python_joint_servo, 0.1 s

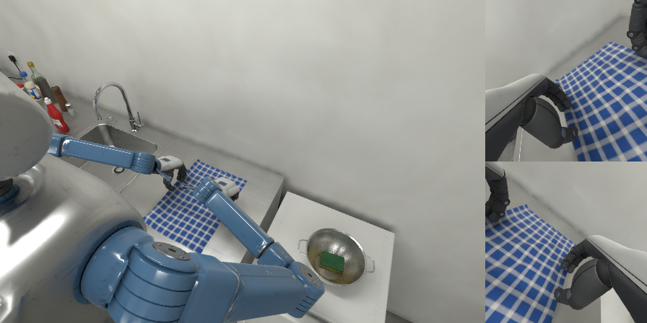R joints 34 33 -69 115 8 -83 71, 607 -55 124, 0 1 -100, 100 1 0, 50, tips 21 31 177, 34 102 178, 9 103 178, -14 57 94, -31 55 85. L joints 46 52 -83 118 15 -68 79, 614 200 114, 0 0 -100, -100 0 0, 49, tips 21 -31 176, 33 -102 178, 9 -102 178, -14 -57 93, -30 -56 84. Torso joints 637. Camera -10 -437 1149, 63 29 -72, 45 -89 3
right.servo_j([0.594, 0.574, -1.197, 2.012, 0.147, -1.441, 1.233])
right.gripper.move(0.050)
right.move_thumb(0.021, 0.031, 0.177)
right.move_index(0.034, 0.102, 0.178)
right.move_middle(0.009, 0.103, 0.178)
right.move_ring(-0.014, 0.057, 0.094)
right.move_little(-0.031, 0.055, 0.085)
left.servo_j([0.803, 0.903, -1.445, 2.058, 0.267, -1.182, 1.386])
left.gripper.move(0.049)
left.move_thumb(0.021, -0.031, 0.176)
left.move_index(0.033, -0.102, 0.178)
left.move_middle(0.009, -0.102, 0.178)
left.move_ring(-0.014, -0.057, 0.093)
left.move_little(-0.030, -0.056, 0.084)
torso.move(0.637)

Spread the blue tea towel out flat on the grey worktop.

right.servo_j([0.589, 0.567, -1.200, 1.996, 0.130, -1.437, 1.238])
right.move_middle(0.009, 0.102, 0.178)
right.move_ring(-0.014, 0.057, 0.093)
right.move_little(-0.030, 0.055, 0.085)
left.servo_j([0.803, 0.903, -1.445, 2.058, 0.266, -1.183, 1.387])
left.move_thumb(0.021, -0.032, 0.176)
